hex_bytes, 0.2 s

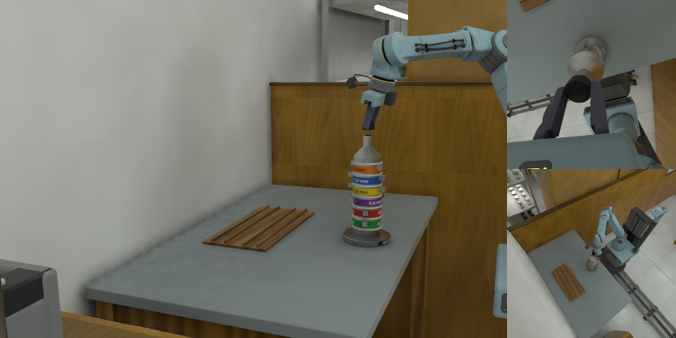R 313 179 1519, -22 97 13, 51 0 86, 33. Base. Camera 505, 0 19 98, 100 2 0

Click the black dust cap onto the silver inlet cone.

7E87FD856800800800DB2800800800
